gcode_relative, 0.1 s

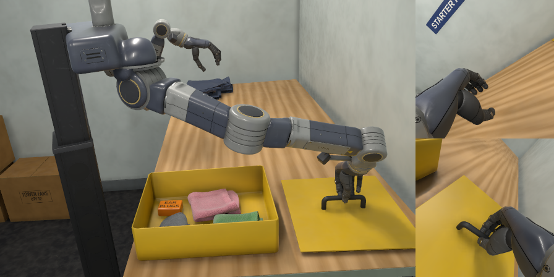R 570 -405 51, 0 0 -100, 35 94 0, 8, tips 15 37 124, 20 60 125, 5 60 125, -12 59 122, -28 57 109. L 449 285 330, 33 -8 -94, -91 24 -34, 46, tips 15 -16 124, 21 -77 126, 4 -78 126, -13 -78 121, -28 -80 109. Base. Camera -75 -1170 639, 29 88 -38, 93 -35 -8

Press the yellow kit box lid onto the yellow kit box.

T1 G91 G1 X0.0 Y0.0 Z0.0 A0.0 B0.0 C0.0 S0.0
T2 G91 G1 X0.0 Y0.0 Z0.0 A0.0 B0.0 C0.0 S45.9
